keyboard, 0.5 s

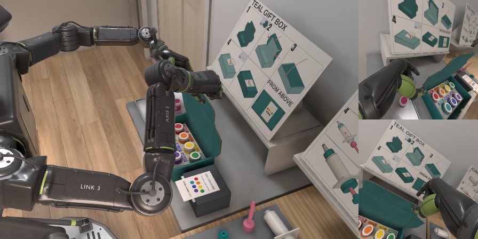R 83 677 822, 24 94 24, 88 -31 35, 16, tips 15 25 125, 15 69 125, 6 44 74, -10 40 66, -21 39 60. L 2 796 1051, 14 57 -81, -99 0 -17, 24, tips 15 -20 124, 15 -74 126, 7 -43 74, -10 -40 66, -21 -39 60. Base. Camera 951, -1 68 73, 100 1 0

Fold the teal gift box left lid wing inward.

R> a6 f35 w1 i4 l12 x15 thumb 0 8 0 index 1 -7 0
